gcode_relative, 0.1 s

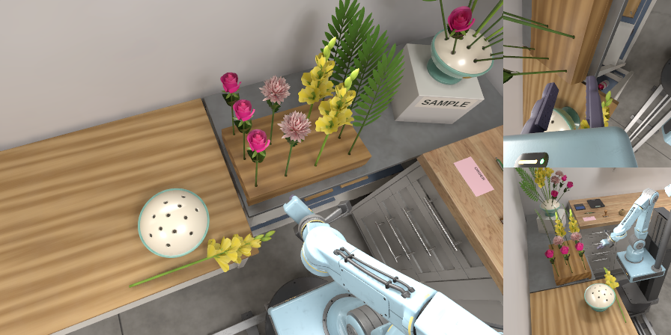R 391 55 1017, 60 -25 -76, -76 -49 -43, 41. Base. Camera 269 315 1793, 34 -20 -92, -36 -93 7

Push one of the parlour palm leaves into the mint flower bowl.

G91 G1 X8.1 Y-18.9 Z1.5 A-0.3 B0.5 C2.8 S41.5
